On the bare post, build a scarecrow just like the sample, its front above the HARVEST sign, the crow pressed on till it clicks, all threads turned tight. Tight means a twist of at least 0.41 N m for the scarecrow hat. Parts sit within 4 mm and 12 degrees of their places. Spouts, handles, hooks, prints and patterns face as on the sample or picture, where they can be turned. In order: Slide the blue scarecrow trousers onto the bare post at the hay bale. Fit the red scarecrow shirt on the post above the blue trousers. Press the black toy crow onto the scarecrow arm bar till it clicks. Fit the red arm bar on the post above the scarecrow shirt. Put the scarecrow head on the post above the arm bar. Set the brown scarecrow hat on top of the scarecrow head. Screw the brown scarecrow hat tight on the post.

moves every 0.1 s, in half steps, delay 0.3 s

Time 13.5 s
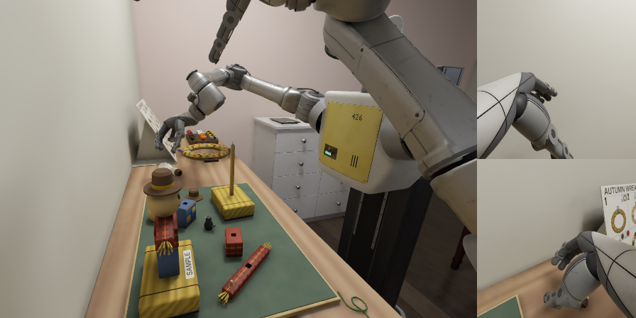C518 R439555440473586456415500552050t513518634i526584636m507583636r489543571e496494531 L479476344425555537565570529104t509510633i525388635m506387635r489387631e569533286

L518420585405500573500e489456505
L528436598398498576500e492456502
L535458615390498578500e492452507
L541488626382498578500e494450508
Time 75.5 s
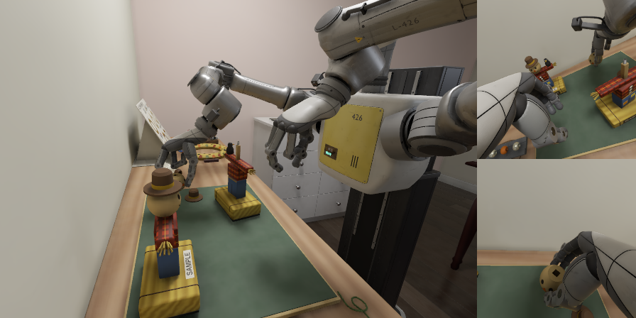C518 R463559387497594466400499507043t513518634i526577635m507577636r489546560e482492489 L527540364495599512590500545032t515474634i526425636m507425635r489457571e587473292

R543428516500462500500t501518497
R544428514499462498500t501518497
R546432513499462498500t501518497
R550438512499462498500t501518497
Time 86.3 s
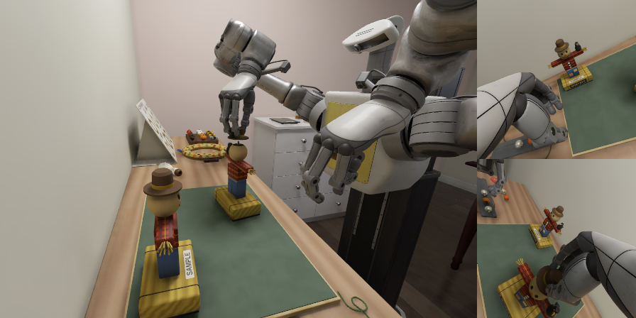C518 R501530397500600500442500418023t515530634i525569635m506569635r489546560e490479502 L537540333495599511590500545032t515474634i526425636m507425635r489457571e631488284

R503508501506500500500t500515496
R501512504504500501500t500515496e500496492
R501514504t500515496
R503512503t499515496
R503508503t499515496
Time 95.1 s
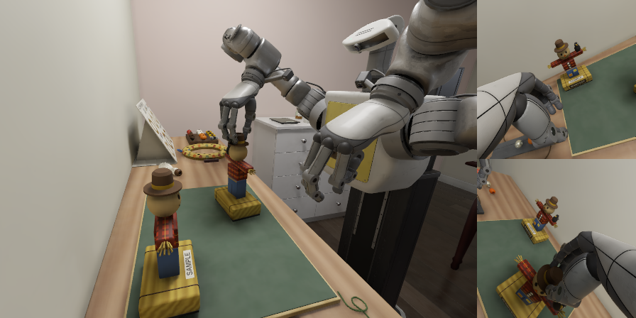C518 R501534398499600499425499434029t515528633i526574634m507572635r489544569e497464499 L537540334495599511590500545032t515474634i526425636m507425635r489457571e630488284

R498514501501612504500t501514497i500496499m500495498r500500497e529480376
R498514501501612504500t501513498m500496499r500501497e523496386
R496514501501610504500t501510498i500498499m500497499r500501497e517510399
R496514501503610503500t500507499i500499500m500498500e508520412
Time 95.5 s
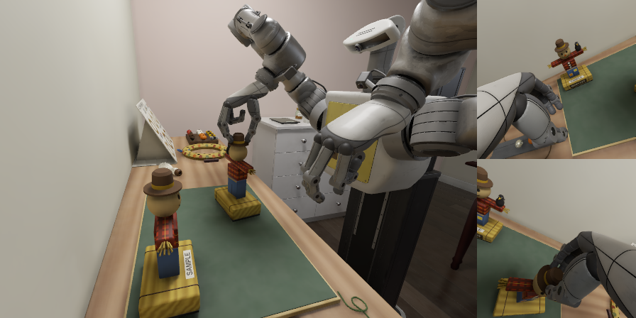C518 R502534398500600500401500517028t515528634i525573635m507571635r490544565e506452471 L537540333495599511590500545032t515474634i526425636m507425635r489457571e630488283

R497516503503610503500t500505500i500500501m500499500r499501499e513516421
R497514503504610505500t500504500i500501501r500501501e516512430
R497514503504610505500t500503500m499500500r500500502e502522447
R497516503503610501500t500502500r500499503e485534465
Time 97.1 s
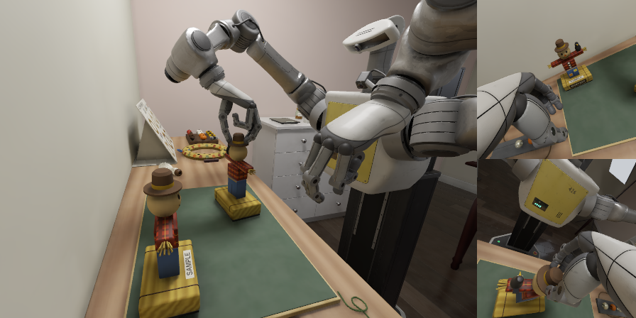C518 R501534397500600499598500478030t515527634i525573635m507573635r489544569e500458476 L537540333494599511590500544032t515474634i526425636m507425635r489457571e630488284

R504514505499610496500t500505499i499500500m500499500r500501498
R503514503499606496500r500501499
R503514503497570497500t500503500m500500501r500500501
R503514503497530497500i500501500r500499502
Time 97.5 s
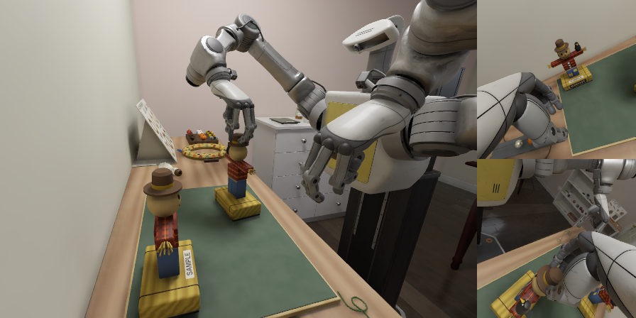C518 R501534397500600498561499421029t515528634i526573635m507571634r489544565e503455492 L537540333495599511590500544032t515474634i526425636m507425635r489457571e631488284

Rr500499503
hold
Rt500502500m500502499
R503510501t500501500i500501500r500500501
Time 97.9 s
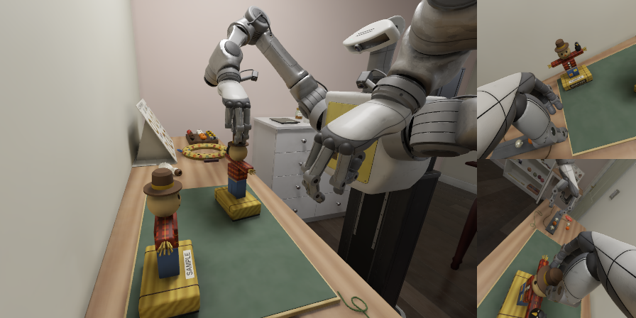C518 R501534398500600498524498403030t515527634i525573635m507572635r489544566e512448498 L537540333495599511590500545032t515474634i526425636m507425635r489457571e631488284

R503504501t500498500i500503500m500505500r500500503
R503498501t499496500i500505500m500506500r500500503
R503494503497496499500t499495500r500500503
R501492504499460498500m500503500
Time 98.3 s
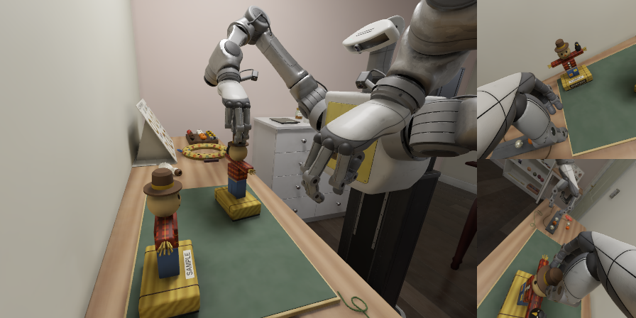C518 R501534397500600498524498403032t515527634i525575635m507574635r489544569e512448498 L537540333495599511590500545032t515474634i526425636m507425635r489457571e630488284

R501496504499420498500t500498500
R498500501499398498500
R498500501499392498500e445550425
R500500500502392499500
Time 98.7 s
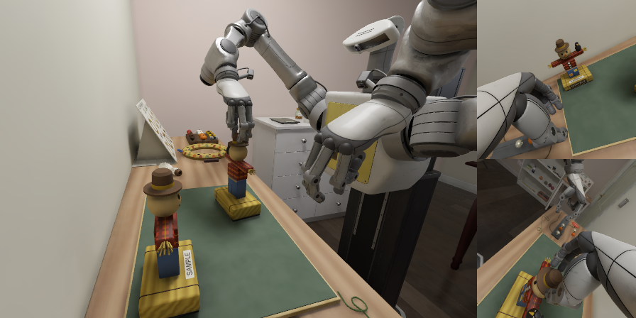C518 R501533398501600498551498414041t514522634i525579635m507579635r489544571e506453496 L537539333494599511589500545032t515474634i526425636m507425635r489457571e631488284

R503498501502390499500
R503498501502390499500e478532396
R503500501502392499500
R503500501502392499500
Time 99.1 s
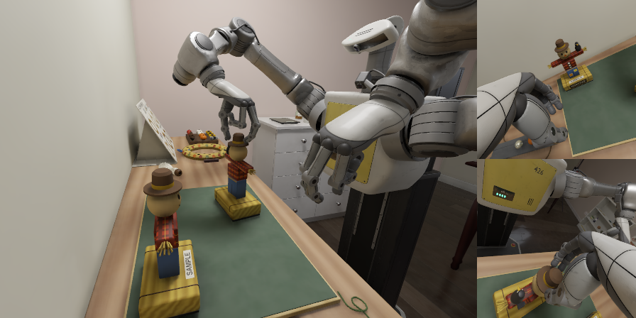C518 R501533398502600499597498476041t514522634i525579635m507579635r489544572e497462480 L537540333495599511590500545032t515474634i526425636m507425635r489457571e631488284

R503498501503392501500e510514409
R503498501503392501500
R503498501503392501500e527494431
R503498501503392501500e544470440
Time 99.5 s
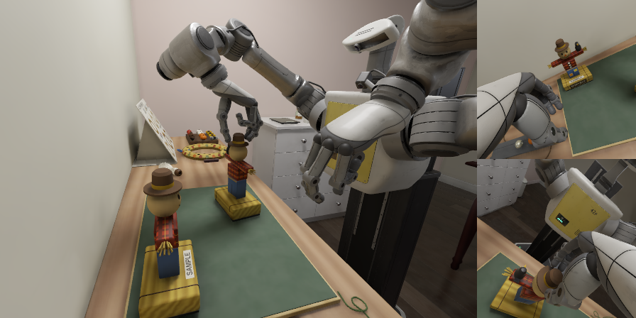C518 R501534398503600500585498553041t514522634i525579635m507579635r489544572e497466461 L537540333495599511590500545032t515474634i526425636m507425635r489457571e631488284

R503496501501392504500e564444451
R505496503501392504500e572432467
R503496503503392501500e555444489
R501496504503390501500
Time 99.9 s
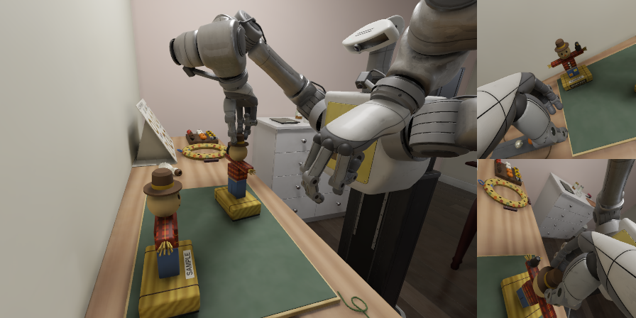C518 R501534397501600502522498598041t514522634i525579635m507579635r489544572e505460450 L537540333495599511590500545032t515474634i526425636m507425635r489457571e630488284

R499498504501390502500
R501498504499392503500e507474550
R503496501498392501500
R503496501500392500500
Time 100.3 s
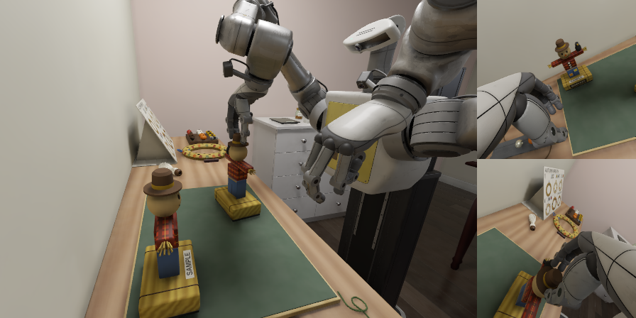C518 R501534398499600502445498584041t514522634i525579635m507579635r489544572e513451453 L537540333495599512590500545032t515474634i526425636m507425635r489457571e630488283

R501498504501392502500
R501498504498394501500
R501498504498394501500
R501498504498392501500
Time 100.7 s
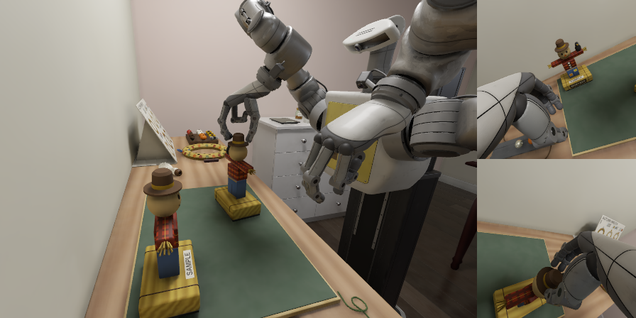C518 R501534397498600501402497518041t514522634i525579635m507579635r489544572e510449469 L537540333494599512590500545032t515474634i526425636m507425635r489457571e630488284

R501498504497392499500t500501500m500499500
R501500504497392499500t501505500i500496500m500496500e461576610
R499500504497398499500
R499504503497434499500m500496500
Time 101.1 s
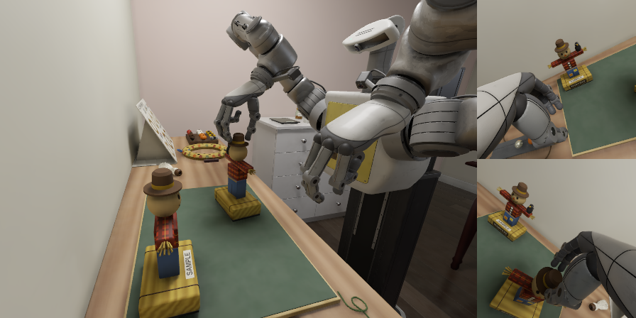C518 R501533397498600500418498443041t514522634i525579635m507579635r489544572e501458493 L537540333494599512590500545032t515474634i526425636m507425635r489457571e631488284

R499510503497474499500i500500501m500499500
R503512501t500506499i500498500m500497499r500500498
R503516501499504498500t501512498i500495499m500495499r500500497
R503518501499538498500t501515497i499493498m500493498r500500497
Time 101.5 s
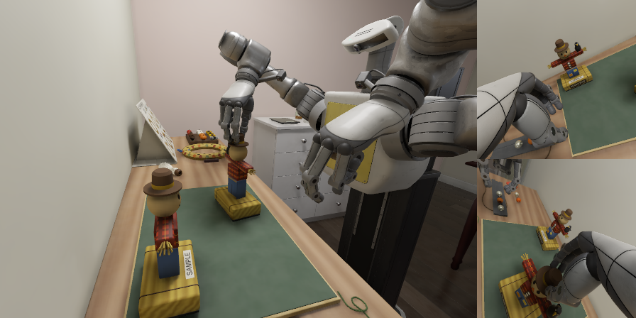C518 R501534398498600498456497410032t515527634i525575635m507575635r489544572e496470505 L537540333495599511590500545032t515474634i526425636m507425635r489457571e631488284

R500516500499580498500t501514497i499494499r500500497e524438434
R499516498498602501500t501512498i499495499r500500497e532426402
R499516498499610503500t500510498i500496499m500496499r500500497e535434382
R497516499499612503500t500507499i500498500m500498500r500500497e534448372
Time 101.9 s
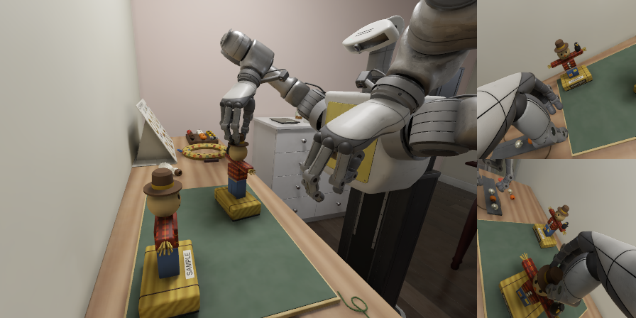C518 R501535398499600499441498420027t515530633i525573635m507572634r489544569e497468504 L537539334495599511590500545032t515474634i526425636m507425635r489457571e631488284

R497516499501612504500t500505499i500499500m500499500r500501497e533464368
R498514501501610504500t500503500r500501497e530480373
R498514501501610504500t500502500i500501500m500501500e525494384
R496514501501612504500t500501500r500500501e518508396
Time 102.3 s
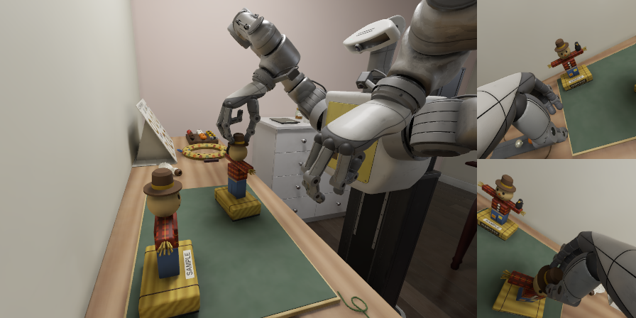C518 R501535398499600500400499495026t515530633i525572635m507572634r489544564e506452477 L537540333495599511590500545032t515474634i526425636m507425635r489457571e630488283

R497514503503612503500t500500501i500501500r500500502e509520407
R499514503503610503500t500501500r500500503e501528422
R499514503503610503500t500504500i500499500m500499500e495530437
R497516505504610501500t500503500r500500499e506520444
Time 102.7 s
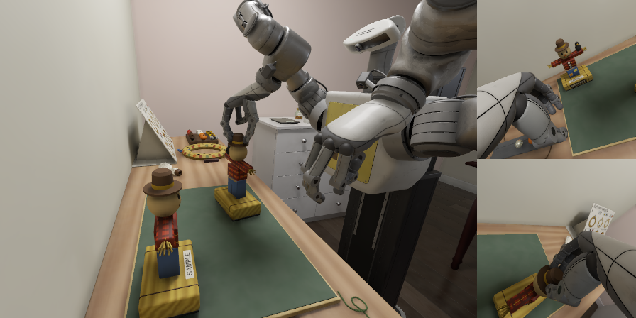C518 R501535397499600501427499568027t515530633i525573635m507573634r489545564e510452458 L537540333494599511590500545032t515474634i526425636m507425635r489457571e630488283

R497514505504610501500t500504500i500498500m500498500e500520460
R497514505504612501500t500504500r500501498e485528478
R497516505504612501500t500503500i500499500
R498516507504610499500t500502500m500499500
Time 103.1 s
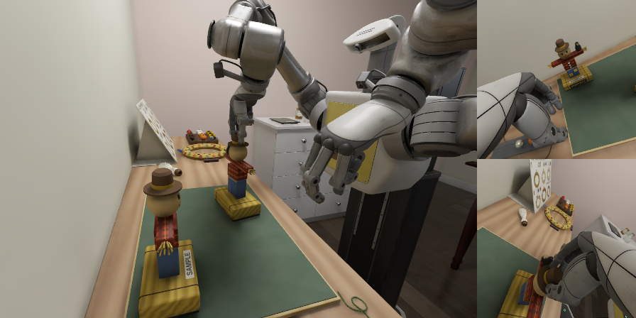C518 R501535397500600501497499600027t515530633i525573635m507572635r489545564e510455449 L537540333494599511590500545032t515474634i526425636m507425635r489457571e630488283

R498516507504610499500t500501500r500499502
R500516506504610499500t500501500
R500516506503610497500t500500501i500501500m500501500r500499503
R500516506501612496500i500501500r500499503e467516583
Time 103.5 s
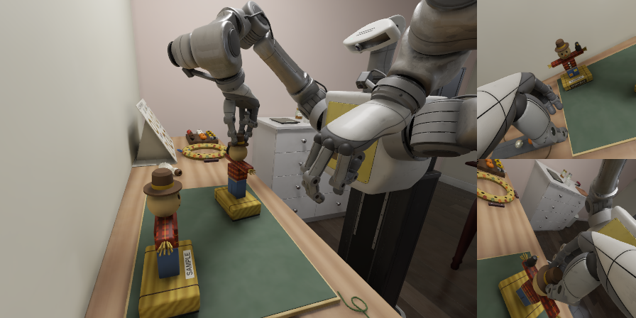C518 R501535397501600500570499572026t515530634i526573635m507572635r489545564e505459453 L537540333494599511590500545032t515474634i526425636m507425635r489457571e630488283

R500516506501612496500e468518598
R500516506501610496500r500500502
R500516506501610496500e493500600
R502516506501612496500t500499500r500500502e506496601
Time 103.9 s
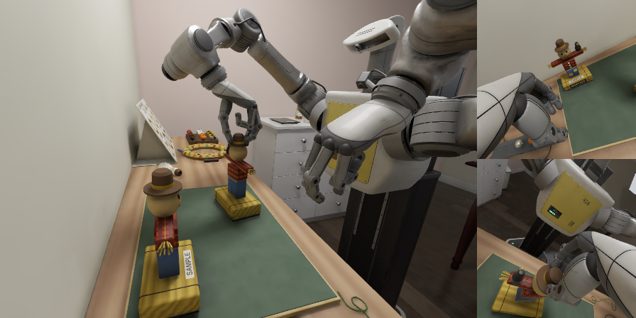C518 R501535397501600499600499500028t515530634i526573635m507573635r489544567e500459471 L537540333494599511590500545032t515474634i526425636m507425635r489457571e630488284

R504516505498610494500
R504516505496610495500e529482581
R504514505497608497500t500501500m500499500e539470559
R502514506497574497500t500506500i500498500m500497500r500500499e530476530
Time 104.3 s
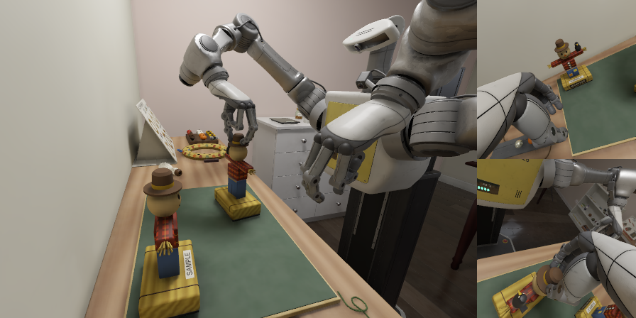C518 R501535397500600499570499428028t515529633i526573635m507573635r489544569e503455491 L537540333495599511590500544032t515474634i526425636m507425635r489457571e631488284

R503514503497532497500t500509499i500496500m500496499r500500497
Rt500508499
Rt500505499i500498499m500498499r500500497
Rt500504500i500499500m500499500r500500498
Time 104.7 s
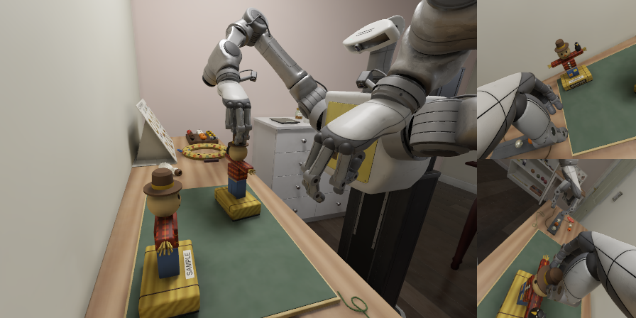C518 R501535398499600498525498403027t515530633i526573635m507572635r489544569e510449498 L537540333494599511590500545032t515474634i526425636m507425635r489457571e631488284

R503510501t500502500r500500499
R503504501t500499500i500500501m500501500r500500502
R503498501i500501500r500500502
R503494501497498499500t500499500m500501500
R501492504499466498500t500499500i500502500m500502500
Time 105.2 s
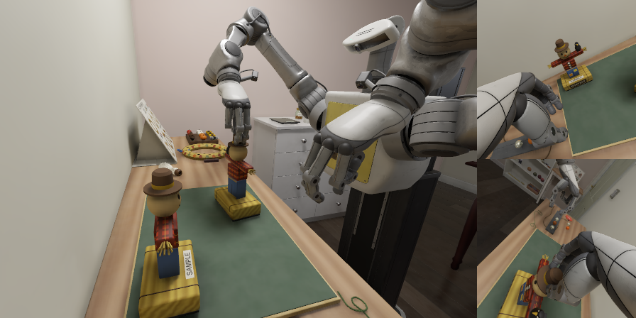C518 R501535398500600498524498403026t515529634i526572635m507572635r489544566e511448498 L537540333495599511590500545032t515474634i526425636m507425635r489457571e630488284

R501494504499424498500t500498500i500503500m500503500
R498500501499398498500t499495500i500506500m500506500r500500501
R498502501499392498500r500500502
R500500500502392499500r500500503e457542409
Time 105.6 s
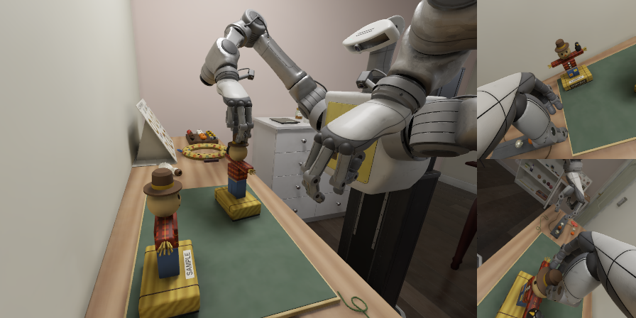C518 R501533398501600498549498413030t515527634i526574636m507574635r489544567e506454497 L537539333494599511589500545032t515474634i526425636m507425635r489457571e631488284

R503498501502392499500
R504498501502392499500
R503500501502390499500r500500501e490528394
R501500502503390501500
